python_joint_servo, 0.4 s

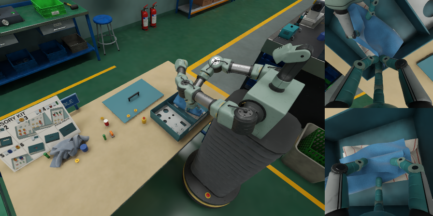R joints 84 -8 -126 85 -128 103 110, 422 -32 56, 9 -51 -86, -69 59 -42, 60, tips 0 -38 147, 33 19 147, -32 19 147. L joints 76 -3 -85 47 -128 108 89, 551 -41 130, -20 -7 -98, 26 96 -12, 0, tips 0 10 148, 6 -5 148, -5 -3 148. Torso joints 456. Base. Camera 18 794 1062, 42 -48 -77, -70 -71 5
right.servo_j([1.461, -0.145, -2.203, 1.488, -2.236, 1.799, 1.919])
right.gripper.move(0.060)
right.move_thumb(0.000, -0.038, 0.147)
right.move_index(0.033, 0.019, 0.147)
right.move_middle(-0.032, 0.019, 0.147)
left.servo_j([1.327, -0.051, -1.479, 0.825, -2.230, 1.890, 1.559])
left.gripper.move(0.000)
left.move_thumb(0.000, 0.010, 0.148)
left.move_index(0.006, -0.005, 0.148)
left.move_middle(-0.005, -0.003, 0.148)
torso.move(0.456)
base.move(0.000, 0.000, 0.000)

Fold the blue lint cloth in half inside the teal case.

right.servo_j([1.473, -0.107, -2.207, 1.539, -2.247, 1.792, 1.936])
left.gripper.move(0.005)
left.move_thumb(0.000, -0.005, 0.140)
left.move_index(-0.011, 0.006, 0.136)
left.move_middle(0.012, 0.007, 0.136)
